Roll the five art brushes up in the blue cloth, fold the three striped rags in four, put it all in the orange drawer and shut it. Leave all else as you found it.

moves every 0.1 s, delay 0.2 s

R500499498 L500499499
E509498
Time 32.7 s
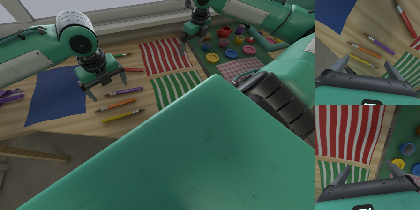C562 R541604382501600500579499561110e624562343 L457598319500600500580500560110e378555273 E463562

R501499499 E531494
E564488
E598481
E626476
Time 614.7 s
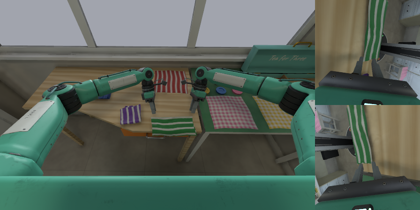C553 R550650356480584449497551586027e621577317 L496651357520584450494450413030e412590328 E500552

R500487493511500499500 L504491500515507497500
R501487492512500500500 L503492500515508497500e494490502
R500488491513501500500 L503492500515509497500
R501489491513501499500 L504492500515509498503
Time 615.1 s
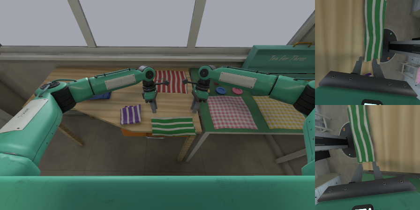C553 R550645353481591463498538593030e628572313 L497648358519592467483470406029e408586328 E500552

R500489491514500499500 L504494500514509498500
R500490490514500499500 L505494500513510497500
R500492490514500499500 L504495499511510498500
R500494490513501499503 L504496499509509498500
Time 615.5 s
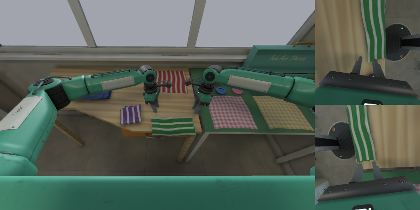C552 R551641350481597482499518598030e635569307 L499645358519597484470490405032e405583328 E500552

R500496491513501499500 L504497499506508499500
R499498490512500499500 L504498499504508499500
R499499490512500499500e506498492 L504499499502508500500
R498500489512500499500e507497492 L504500499501509500503
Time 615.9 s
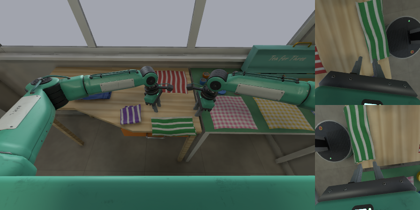C552 R551640345483598502500498600033e640568302 L501644358519598491456500410032e405582328 E500552

R497500488513500499500 L505499499501509501500
R497501489510500499500 L504499499501507501500
hold
hold
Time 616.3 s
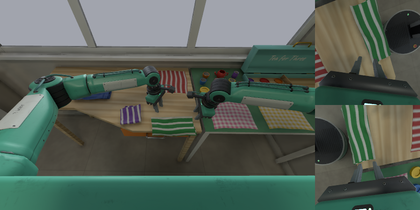C552 R550640342484597517500483599033e643567298 L503644358517598490447500415035e408582330 E500552

hold
hold
hold
R498500493506501499503 L502500498501504500500
R496501488511501499500 L504500498501509500500
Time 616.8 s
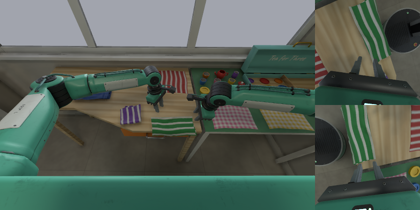C552 R550640342484597518500482598033e643567298 L503644358517598490447500415035e408582329 E500552

R494502484514500499500 L506500497501511500500
R494503484514500499500 L506500497501511501500
R493503484514500498500 L506501498502511501500e511496504
R493503484514500498500 L506501498502511501500
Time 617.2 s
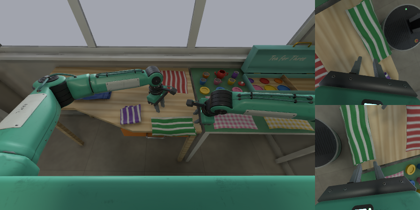C552 R549641337485593532501467594036e644571296 L505645358515598489437501422035e411582331 E500552

R492504484514500498500 L506500497501511501500
R491504484514501499503 L506501497501511501500
R491504485514501499500 L507501497502511501500
R491504486515500499500 L507501497502512501500
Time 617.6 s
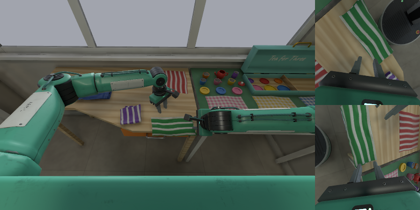C552 R546643331488586550500449586036e643578296 L508646357511599489425501433035e415581332 E500552

R491504487514500498500 L506501496502512501500
R490504487514500498500 L506501496502511501500
R490505488514500499500 L506501496502511500500
R491505490513500499500e485524503 L507501497501511500503
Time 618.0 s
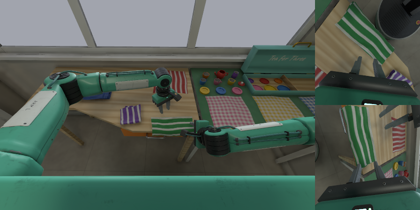C552 R543644325489574566500433575039e638589297 L511647356508599490415501447035e420581333 E500552

R491505492513501499500e484522505 L507501497501511501500
R491505493513501499500 L507501497502511501500
R490506494513501499500 L506501497502511501500
R490506495513501498500 L506501496502510501500
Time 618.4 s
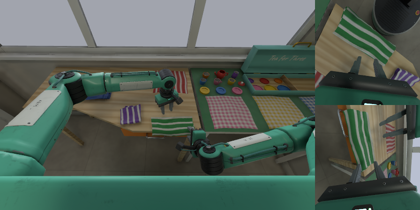C552 R539647322491560579500420561039e632599298 L514647355505599490408501461038e424580334 E500552

R489508496513501499500 L505501497502510500500
R488510496513501499500e483527496 L505501497502509500500
R487512496514501499500e484532489 L505500497502509500500
R486513495514501499500e484534483 L505500496501508501500
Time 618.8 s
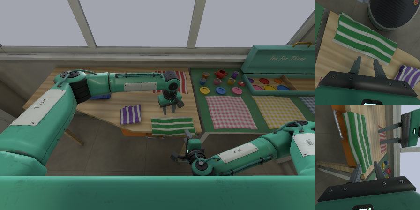C552 R535650320493545589500411545039e625609297 L517648354503600492403501475038e427580334 E500552

R486514495514502500500e484532481 L505500497501508501500
R486513496514502500500e485529480 L504501497501507500500
R487514497513501499500e486527480 L504501497502507500500
R487513497512501499500e486526479 L503501497502506500500
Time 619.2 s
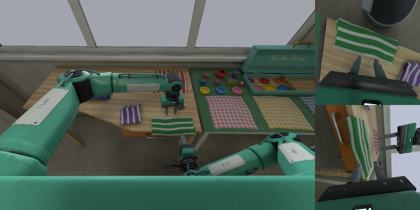C552 R530656319496527596501404527039e618623290 L519649353501600494401500487038e430580335 E500552

R488512497511501500500e487523479 L503500498501506500500
R488511496510501500500e487520480 L503499498501505500500
R491510497509501500500e489516484 L502499498501504500500
R492508498507501500500e490513487 L501500499501503500500
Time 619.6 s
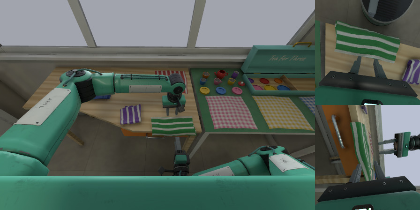C552 R525662318499508600500400508039e613633281 L521649353501600496400500497038e431579335 E500552

R494506499505501500500e494509489 L500500499
R496503499503500500500e497506491 L500499499500501500500
Re499503495 L500499499
hold
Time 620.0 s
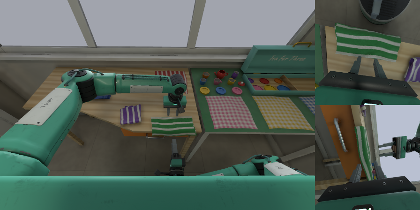C552 R523665318500500600500400500039e610637276 L522649352500600496400500500038e432579335 E500552

hold
hold
R500500501500500500506 L500502499500500500503
R502500503500500500511 L500504499
R503501505 L500506498
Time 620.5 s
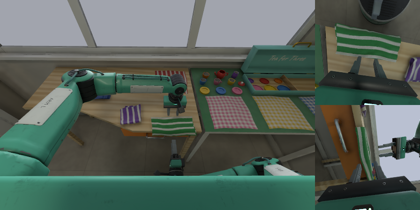C552 R523665318500500600500400500039e610637276 L522649353500600496400500500038e432579335 E500552

R504501507500500500504 L500507499
R503501507 L500509499
R503500508 L500509499
R502499508 L500508498e503501500
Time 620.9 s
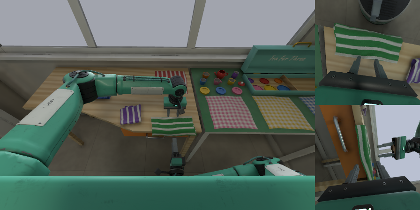C552 R524666320500500600500400500054e611636276 L522652352500600496400500500041e433581335 E500552

R501499509 L500507498e503501500
R500499509 L500507499
R500499510 L500508499
R500499510 L499508499
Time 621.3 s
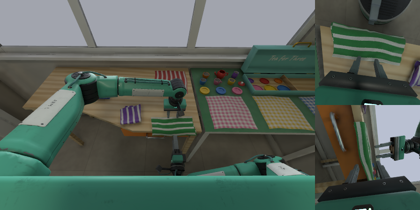C552 R525666324500500600500400500054e612635278 L522656352500600496400500500041e434582334 E500552

R501499510 L499508499
R501498509 L499507499
R500498508 L500505499
R499499506 L500504499
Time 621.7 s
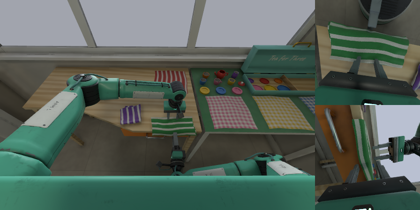C552 R525666328500500600500400500054e612634279 L522660352500600496400500500041e434584334 E500552

R499499503
R500499501
L499499499
hold
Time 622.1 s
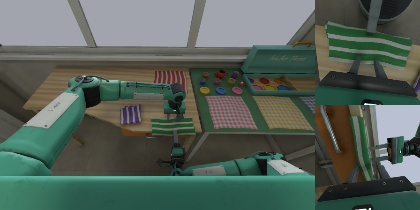C552 R525665331500500600500400500054e612634280 L522662352500600496400500500041e435585334 E500552

hold
R499499501 L499500499
R499499502 L499501499
R499499502e498498505 L500501499
R499499501500500499493 L500501499
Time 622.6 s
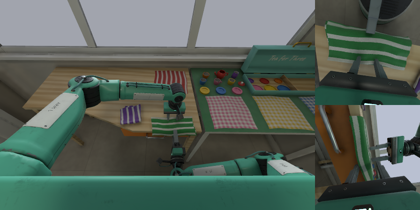C552 R525665332500500600500400500054e612634280 L522662352500600496400500500041e434585334 E500552

hold
R500498499500500500493
R500497498
R500497497500500500492
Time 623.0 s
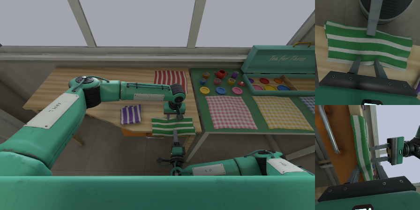C552 R525665332500500600500400500039e612633281 L523663352500600496400500500041e435586333 E500552

R499497497
R499496497500500500493
R499496497
R499497498501500500496
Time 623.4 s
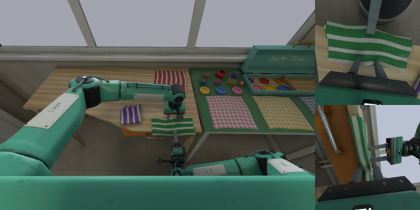C552 R525664331500500600500400500024e612633281 L522663352500600496400500500041e435586333 E500552

hold
R499499500500500500496
R500499501
R500499502500500500497
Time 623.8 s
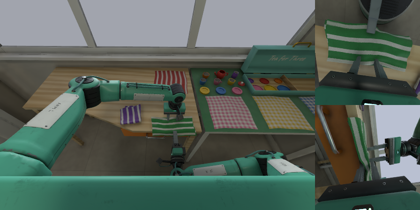C552 R525664331500500600500400500016e612633281 L522663352500600496400500500041e435586334 E500552

R499499502
R499499501
hold
R500499500500500500495
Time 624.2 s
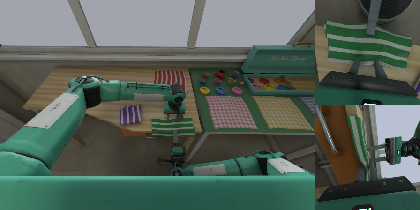C552 R525664332500500600500400500013e612633281 L522663352500600496400500500041e435586333 E500552

hold
R499499499500500500497
R499499499
hold
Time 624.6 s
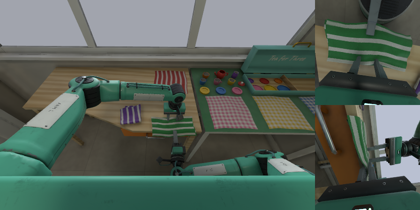C552 R525664332500500600500400500003e612633281 L522663352500600496400500500041e435586333 E500552

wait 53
L499500499
L499501499
L499502499
L499503499
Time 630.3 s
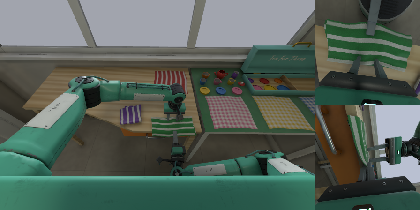C552 R525664332500500600500400500003e612633281 L522663352500600496400500500041e435586333 E500552

L500503499
L500503499
hold
L499503499
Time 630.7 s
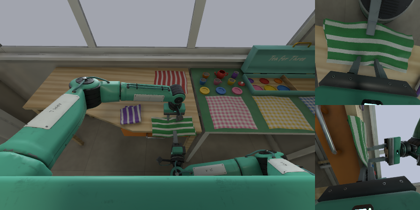C552 R525664332500500600500400500003e612633281 L523664352500600497400500500041e435586333 E500552

hold
hold
L499503499500500500490
L499502499
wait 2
L499502499500500500490
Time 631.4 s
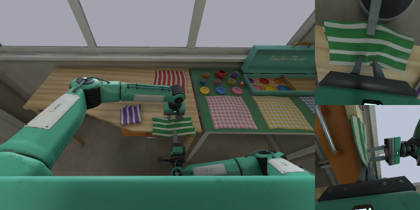C552 R525664332500500600500400500003e612633281 L523664352500600497400500500032e435586333 E500552

hold
L499503499499500500497
hold
L498502499500500501490
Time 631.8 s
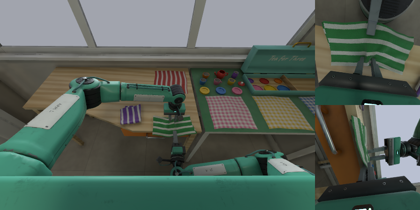C552 R525664332500500600500400500003e612633281 L523664352501600496400501500020e435586334 E500552

hold
hold
L498503499
L498503499500500500494
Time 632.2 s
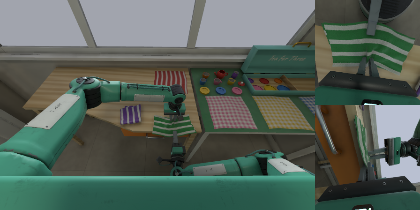C552 R525664332500500600500400500003e612633281 L523664352500600497400500500011e435586333 E500552

L498502499499500500494
hold
L499503499
hold
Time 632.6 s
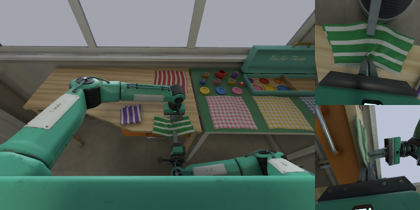C552 R525664332500500600500400500003e612633281 L523664352500600496400500500006e435586333 E500552

L499503499500500500490
hold
L499502499
hold
hold
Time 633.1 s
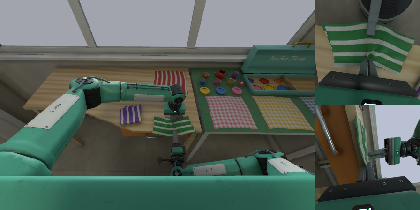C552 R525664332500500600500400500003e612633281 L523664352501600496400501500005e435586333 E500552

R500496499 L499500499
R500493499 L499497499500500501500
R499489499 L499493499
R499487499 L499490499
R499485499 L499489499
R500484499 L499488499
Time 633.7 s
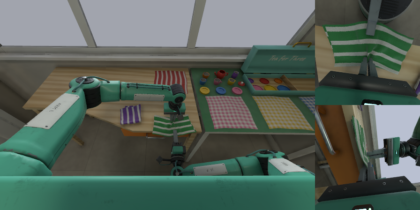C552 R525661332500500600500400500003e613632281 L523662352500600496400500500004e435585334 E500552

R500485499e502496505 L499488499
R500487499e501496506 L499489500
R499490499 L499492500500499500500
R499493499 L500494500
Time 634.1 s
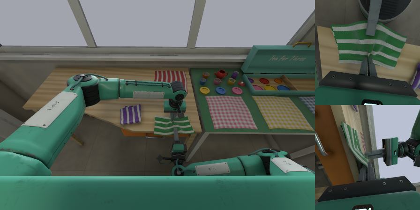C552 R525655332500500600500400500003e615630283 L522657352500600496400500500004e434583334 E500552

R499496498
hold
hold
hold
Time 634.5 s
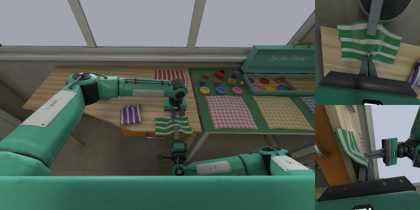C552 R525652332500500600500400500003e615630283 L523655352500600496400500499004e434582334 E500552

R499494499 L499495500
R499488499 L499489500
R499483499499501500500 L499483500
R499480499 L499481500
R499477500498500500500 L499479500
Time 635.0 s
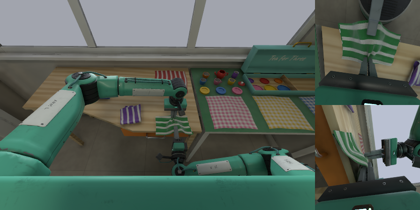C552 R525650332500500600500400500003e615630283 L523653352500600496400500499004e433581335 E500552

R499475500e503492508 L499477501
R499476500498500500500 L500477501
R499477501498500500500 L500477501
R499479501498500499500 L499479501
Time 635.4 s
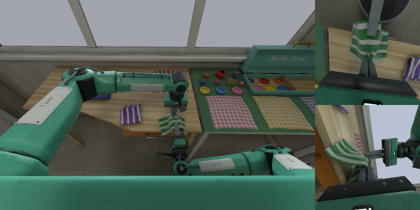C552 R525640333500503600500400503003e616627286 L523644352500600496400500499004e433576336 E500552

R499481501498500499500 L499482502
R499486502498500500500 L499487502e502490502
R500490503498500500500 L500491502
R501494504497501500500 L501494504
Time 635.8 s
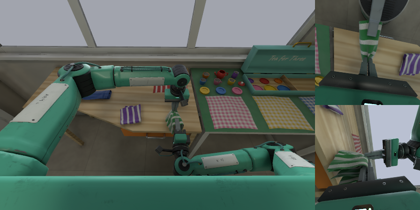C552 R525633334500507600500400507003e617626287 L523637353500600496400500499004e432572336 E500552

R502498507497501500500 L502497506
R503499511497500500500 L504498511
R506499515497500500500e508489507 L506499515
R508499519496500500500e509486508 L508499519
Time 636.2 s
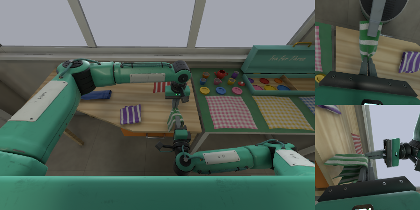C552 R526631337500511599500401511003e618624289 L524635356500600496400500499004e434571337 E500552

R509499522495500500500e510486507 L509499521
R510499525495500500500e511485505 L511498524
R511499526495500500500e511485506 L511498525501500500500
R512499527496500500500e511484506 L512498527
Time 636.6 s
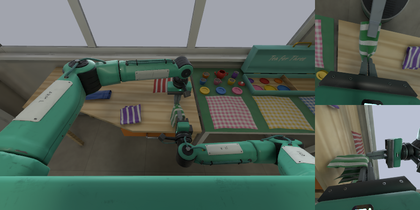C552 R529631345500517599500401517003e622618291 L527635364500600496400499499004e441571337 E500552

R512499527496500500500 L512499527
R512499527495500500500 L512498527
R511499525495500500500 L511499526
R510499523496500500500 L511499524
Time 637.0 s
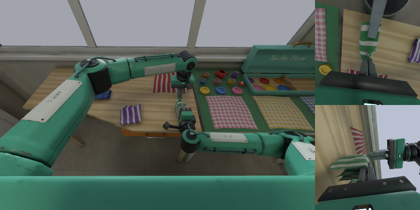C552 R534631357500523597500403523003e626612293 L532634375499600496400499499004e451570336 E500552

R510498522497500500500 L510499522
R508499519497500500500 L508499519
R506498515498500500500e503490505 L506499515
R504499510498500500500 L504499510
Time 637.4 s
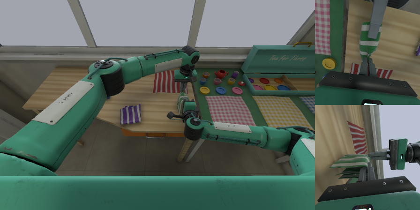C552 R539631367500528596500404528003e628608294 L537634386499600496400499499004e463570334 E500552

R503499506 L503498506
hold
hold
L498499499
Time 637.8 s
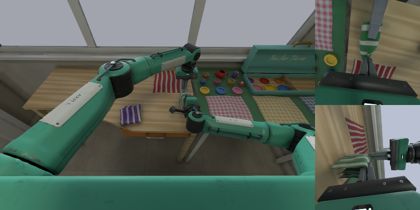C552 R540631371500531595500405531003e629606295 L539634390500600496400499499004e468570332 E500552

hold
hold
hold
R499499499
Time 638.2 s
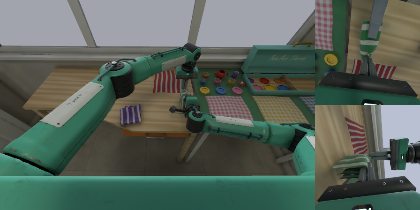C552 R540631371500531595500405531003e629606295 L539634390500600496400499499004e468570332 E500552

hold
hold
hold
hold
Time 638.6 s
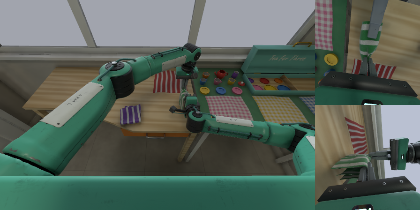C552 R540631371500531595500405531003e629606295 L539634390499600496400499499004e468570332 E500552

hold
hold
hold
hold
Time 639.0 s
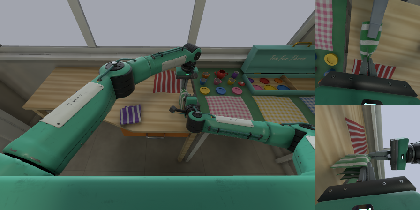C552 R540631371500531595500405531003e629606295 L539634390499600496400499499004e468570332 E500552

hold
hold
hold
hold
